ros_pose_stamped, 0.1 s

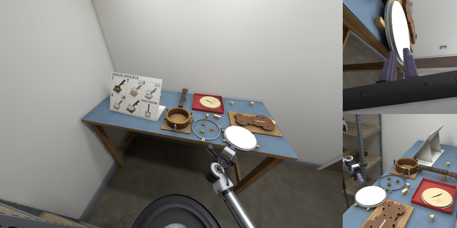R 632 -294 47, 74 -63 -23, 17 -16 97, 14. Base. Camera 254 8 599, 75 7 -66, 9 -100 0
pose: {position: {x: 0.6318, y: -0.2935, z: 0.0470}, orientation: {x: 0.714, y: 0.323, z: 0.263, w: 0.563}}
gripper: {position: 0.0140}
base: {forward: 0.0000, left: 0.0000, turn_left: 0.000}

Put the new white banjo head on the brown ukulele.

pose: {position: {x: 0.6347, y: -0.2975, z: 0.0293}, orientation: {x: 0.663, y: 0.302, z: 0.289, w: 0.621}}
